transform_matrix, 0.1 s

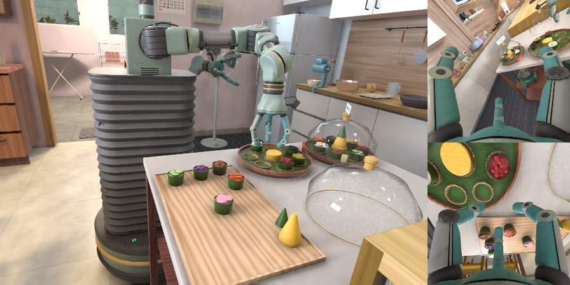R 348 -542 839, 0 -7 -100, -41 -91 6, 57, tips 0 -36 147, 32 18 147, -32 18 147. L 434 27 998, 52 -85 -7, -85 -51 -12, 142, tips 0 82 147, 71 -41 147, -71 -41 147. Base. Camera -57 -1217 1110, 29 89 -35, 95 -30 5
right matrix: 0.912 -0.410 0.004 0.348 -0.409 -0.910 -0.072 -0.542 0.033 0.064 -0.997 0.839; gripper: 0.057; thumb: 0.000 -0.036 0.147; index: 0.032 0.018 0.147; middle: -0.032 0.018 0.147
left matrix: -0.061 -0.850 0.524 0.434 -0.121 -0.515 -0.849 0.027 0.991 -0.115 -0.071 0.998; gripper: 0.142; thumb: 0.000 0.082 0.147; index: 0.071 -0.041 0.147; middle: -0.071 -0.041 0.147
base: 0.000 0.000 0.000

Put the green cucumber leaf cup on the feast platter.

right matrix: 0.963 -0.270 0.004 0.260 -0.270 -0.962 -0.048 -0.542 0.016 0.045 -0.999 0.832
left matrix: -0.062 -0.849 0.524 0.434 -0.121 -0.515 -0.849 0.027 0.991 -0.116 -0.071 0.998
